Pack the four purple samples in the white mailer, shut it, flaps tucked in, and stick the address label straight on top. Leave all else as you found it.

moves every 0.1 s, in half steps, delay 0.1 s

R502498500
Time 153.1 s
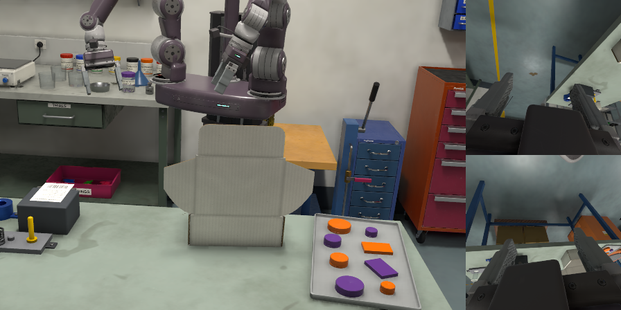C520 R404610698524590464593489536094e432507736 L496593655457590494512499401094e540502712

R502494500 L502494500
R502480500e500482500 L502478500e500482502
R500464500e500464500 L502462500e500464500
R500456502e500456500 L500456502e500456500
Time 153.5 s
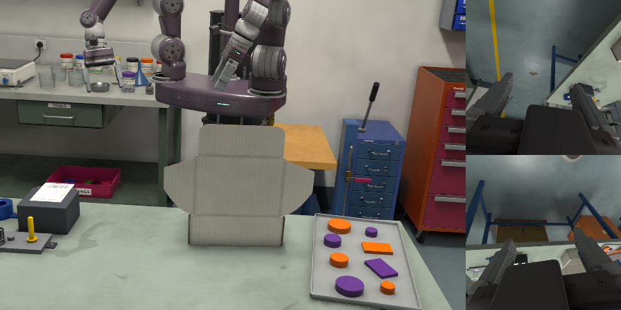C520 R404607698524590464593489536094e432505736 L496589655457590494512499401094e540501713

R502458502e498458500 L500460502e500458498
R502468500e496466498 L502470500e498464496
L502486500
hold
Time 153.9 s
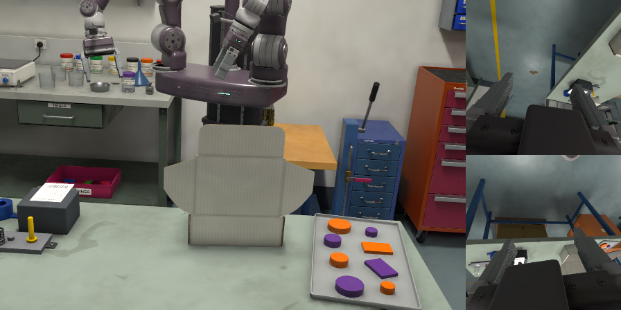C520 R404600698524590464593489535094e432496736 L496582655457590494512499401094e540491712

hold
hold
hold
B503501502
B512505506
